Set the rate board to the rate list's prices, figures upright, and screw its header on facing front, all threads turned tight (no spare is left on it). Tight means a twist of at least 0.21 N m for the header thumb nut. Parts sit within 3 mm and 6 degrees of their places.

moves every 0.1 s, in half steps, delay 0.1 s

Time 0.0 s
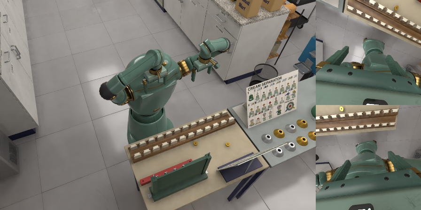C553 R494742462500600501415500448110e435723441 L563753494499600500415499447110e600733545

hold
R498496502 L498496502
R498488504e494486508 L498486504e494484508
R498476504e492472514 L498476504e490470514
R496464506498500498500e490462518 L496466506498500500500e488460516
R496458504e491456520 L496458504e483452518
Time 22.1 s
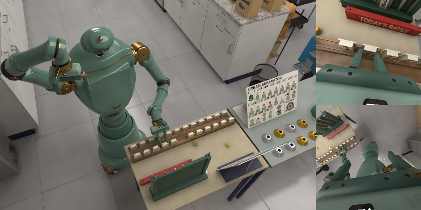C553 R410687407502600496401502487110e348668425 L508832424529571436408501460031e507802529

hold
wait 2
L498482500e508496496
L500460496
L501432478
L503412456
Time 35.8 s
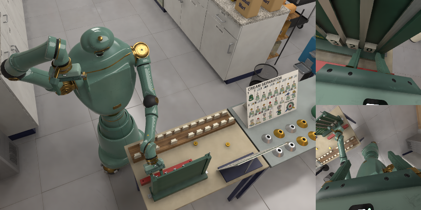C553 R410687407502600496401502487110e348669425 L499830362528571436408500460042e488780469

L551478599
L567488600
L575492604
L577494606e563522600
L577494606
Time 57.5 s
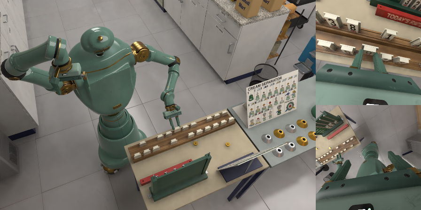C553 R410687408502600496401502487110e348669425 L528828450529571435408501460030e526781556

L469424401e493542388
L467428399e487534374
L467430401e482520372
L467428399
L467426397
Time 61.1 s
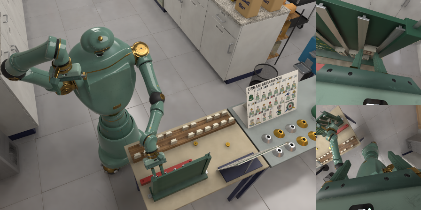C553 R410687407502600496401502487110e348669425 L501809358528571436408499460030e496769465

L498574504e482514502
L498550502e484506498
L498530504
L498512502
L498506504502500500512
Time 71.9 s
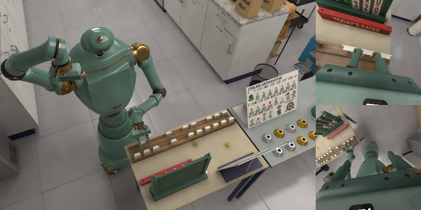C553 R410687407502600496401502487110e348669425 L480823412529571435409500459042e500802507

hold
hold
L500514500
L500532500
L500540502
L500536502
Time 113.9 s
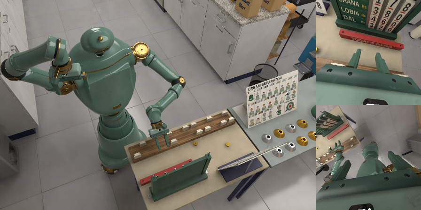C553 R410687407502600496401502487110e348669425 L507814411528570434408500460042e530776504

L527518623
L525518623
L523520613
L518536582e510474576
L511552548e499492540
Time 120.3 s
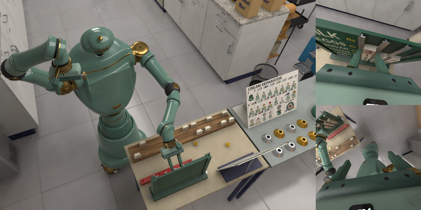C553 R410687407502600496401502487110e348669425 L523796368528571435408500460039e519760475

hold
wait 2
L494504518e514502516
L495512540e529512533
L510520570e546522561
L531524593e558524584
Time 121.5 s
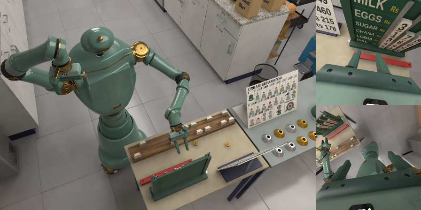C553 R410687407502600496401502487110e348669425 L536804399529570435408500460042e537765505

L565522604
L567522604
L567520602
L567520602
L565520600
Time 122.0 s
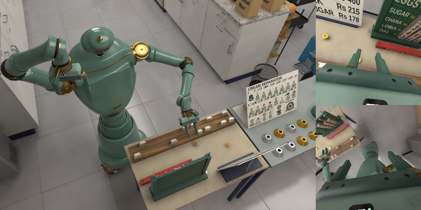C553 R410687407502600496401502487110e348669425 L554809428529570435408501460042e543759535

L567520604
L567520602
L567520600
L567520602
L563522598
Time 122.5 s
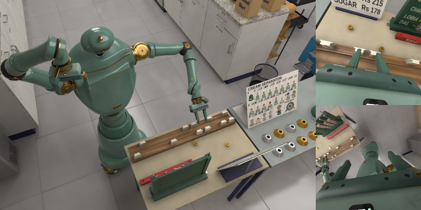C553 R410687407502600496401502487110e348669425 L572815456528570435408501461042e542747557

L561524592
L544536565
L525550535
L508546514
L502528504
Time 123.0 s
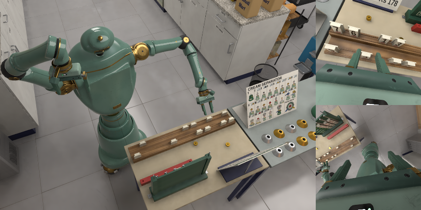C553 R410687407502600496401502487110e348669425 L584824476528571435408500461042e540743563

L500512502
L500504502
hold
hold
hold
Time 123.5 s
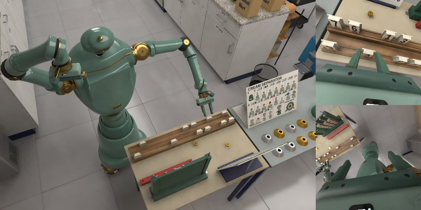C553 R410687407502600496401502487110e348669425 L585828477528571435408501461042e540745562

hold
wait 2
L498498498e494512506
Le494516508
hold
Le494514506
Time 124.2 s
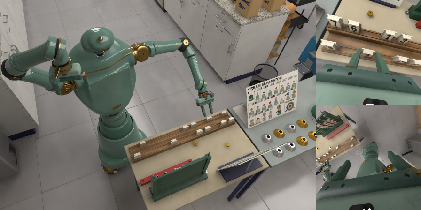C553 R410687407502600496401502487110e349669425 L585828477528571435408501461042e539747563

hold
Le492520508
Le490526508
L500500500e488530508
L500498498e486534508
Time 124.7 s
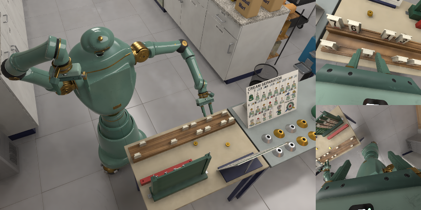C553 R410687407502600496401502487110e348669425 L585828477528571435408501461042e537751565

L498500498e482538510
Le478542511
Le482534508
hold
hold
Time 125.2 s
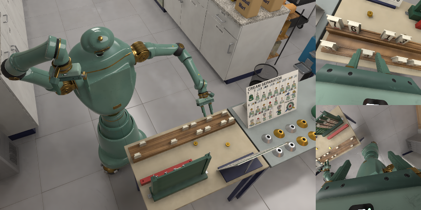C553 R410687407502600496401502487110e348669425 L585828477528571435408501461042e532761568

hold
L500516502
L500532502
L502538502
L502534502
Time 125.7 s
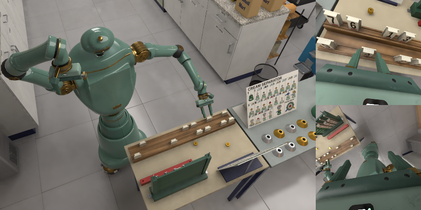C553 R410687407502600496401502487110e349669425 L585833477528571435408501461042e531764567

L500522502
L500506500
hold
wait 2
L500500502500500500477
hold
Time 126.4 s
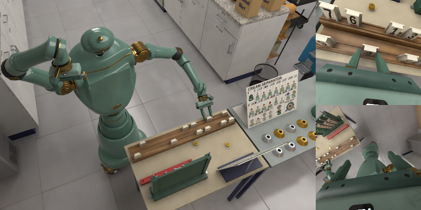C553 R410687407502600496401502487110e349669425 L585837477528571436408501461042e530768565

L500498500
hold
hold
hold
L498478500
L496456494
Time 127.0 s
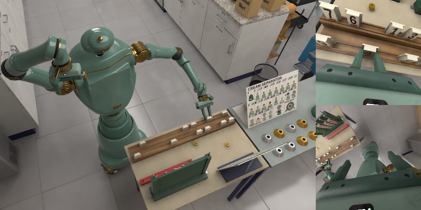C553 R410687407502600496401502487110e349669425 L585837477528571436408501461030e530768565

L477438469
L458428439e508492492
L446428417e501522476
L437436406e501542458
L433442404498502500500e502548444
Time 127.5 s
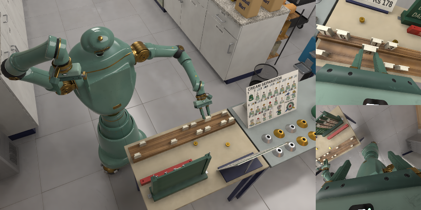C553 R410687407502600496401502487110e348668425 L577821465529571436408501460030e532765564

L433442404e502548430
L435442404
L435442404
L433444404
L433442402
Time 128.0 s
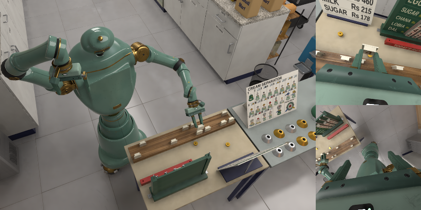C553 R410687407502600496401501487110e348668425 L560805438529570435408500460030e533777544

L435442404
L435442404
L435444406
L435442406
L435442406
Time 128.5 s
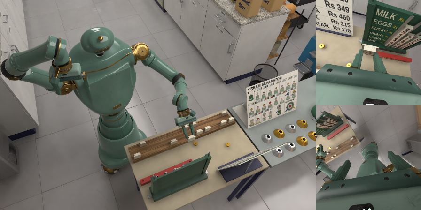C553 R410687407502600496401501487110e348668425 L543790410528571435408500460030e530780511

L435442404
L433446404
L435452406
L440466412
L444478418
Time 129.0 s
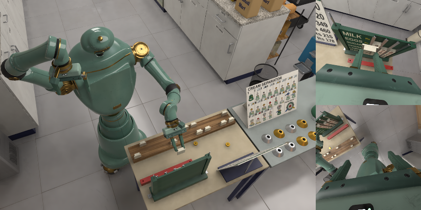C553 R410687407502600496401501487110e348668425 L525776383528571435408500460030e519770481

L448490423
L452500431
L471510459
L488518484
L500516498
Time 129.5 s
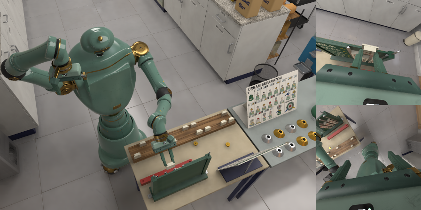C553 R410687407502600496401502487110e348668425 L512773364528571435408500460030e506760466

hold
L502502500
hold
hold
hold
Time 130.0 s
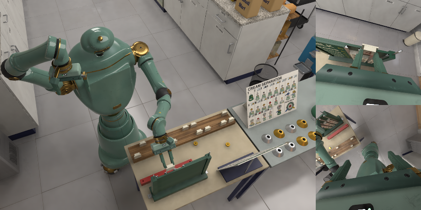C553 R410687407502600496401502487110e348668425 L512776363528571435408500460030e506761466

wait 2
L500506500
L502514498
L502520500
L500528500
L500542500
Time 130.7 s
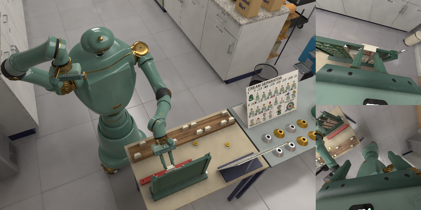C553 R410687407502600496401502487110e348668425 L512779363528571435408500460030e506762466

L500556502
L500560502
L498560502
L498544502500500500500
L498526504
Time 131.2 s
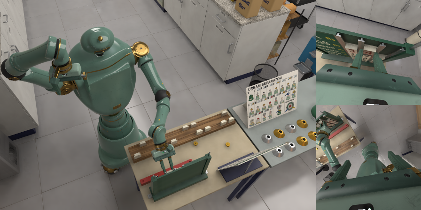C553 R410687407502600496401502487110e348668425 L512795363528571435408500460030e505768469

L498510504
L498504502500500500512e506496500
hold
L500498502
hold
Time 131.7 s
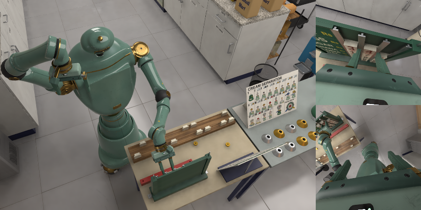C553 R410687407502600496401502487110e348669425 L512797363528570435408500460042e505769469

hold
hold
L494504518
L493512540
L508520570
L525524595
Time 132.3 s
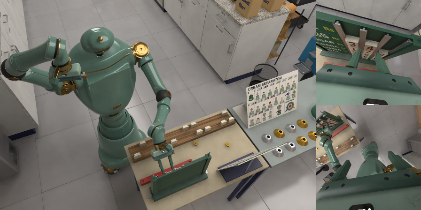C553 R410687407502600496401502487110e348669425 L511798367528570435408500460042e507773473

L541528609
L551526609
L555524607502500500500
L557526608
L557524606e551500613
